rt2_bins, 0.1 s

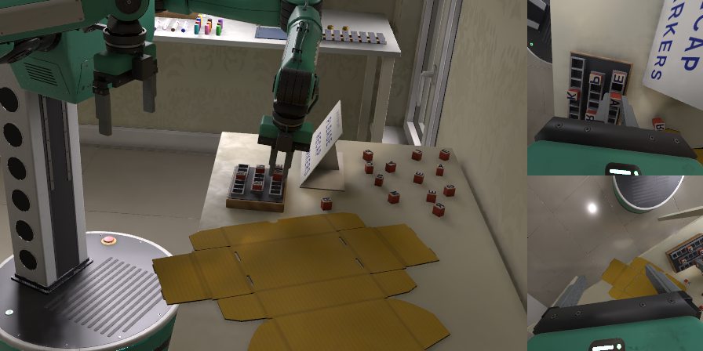R 459 -352 274, 0 0 -100, 0 100 0, 110. L 590 -3 55, -13 6 -99, 91 40 -9, 19. Base. Camera 1163 -1231 754, -39 79 -47, 88 47 6

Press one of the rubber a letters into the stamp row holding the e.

0 128 128 128 128 128 128 0 126 128 125 124 118 128 255 128 128 128
